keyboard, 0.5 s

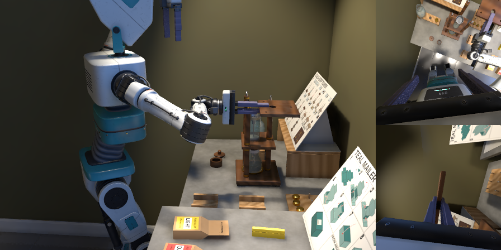R 287 457 1425, 99 1 -12, -1 100 0, 12. L -72 205 1674, 0 100 0, 37 0 -93, 128. Base. Camera 1555, -1 34 94, 100 3 0

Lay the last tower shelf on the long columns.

R> a20 r41 w107 q1 x12
